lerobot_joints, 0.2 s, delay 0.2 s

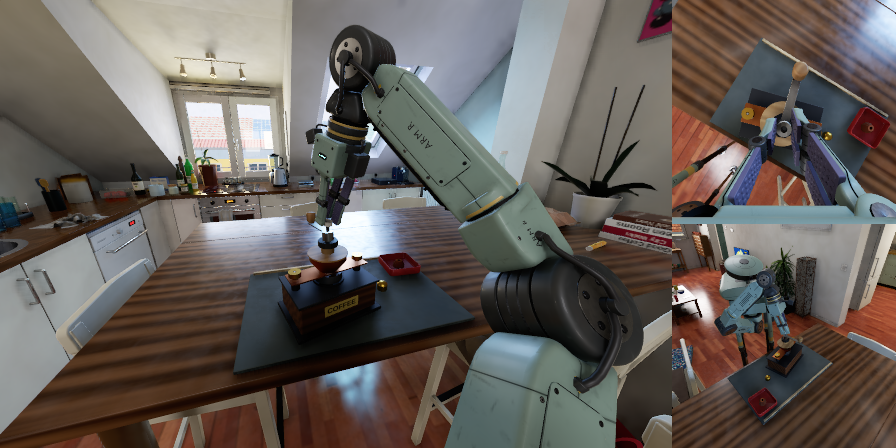R joints 35 119 -45 80 -66 115 7, 654 132 227, 22 27 -94, 85 -52 4, 18. Torso joints 599. Base. Head 13 19. Camera 247 21 352, 92 21 -32, 22 -97 0
{"j1.pos": 35.3, "j2.pos": 118.9, "j3.pos": -44.6, "j4.pos": 80.0, "j5.pos": -66.1, "j6.pos": 114.7, "j7.pos": 7.1, "grip.pos": 15, "t1.pos": 599.2, "forward.pos": 0.0, "left.pos": 0.0, "turn_left.pos": 0.0, "pan.pos": 12.9, "tilt.pos": 19.0}

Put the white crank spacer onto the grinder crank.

{"j1.pos": 34.9, "j2.pos": 120.2, "j3.pos": -48.1, "j4.pos": 78.7, "j5.pos": -63.7, "j6.pos": 115.2, "j7.pos": 6.3, "grip.pos": 13, "t1.pos": 600.1, "forward.pos": -0.1, "left.pos": 0.1, "turn_left.pos": 0.0, "pan.pos": 12.9, "tilt.pos": 19.0}
